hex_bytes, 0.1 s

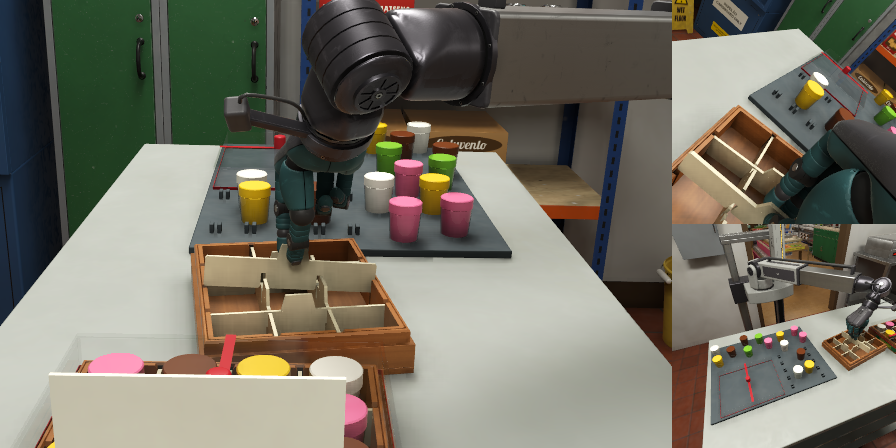R -31 284 745, -6 100 1, -20 -2 98, 0, tips 15 41 122, 23 54 121, 6 54 123, -8 29 64, -17 31 57. Base. Camera 1240, 1 33 94, 100 -3 0

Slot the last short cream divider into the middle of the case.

80780081C800800800FED800800800800800800800800800800800800800800800800800800
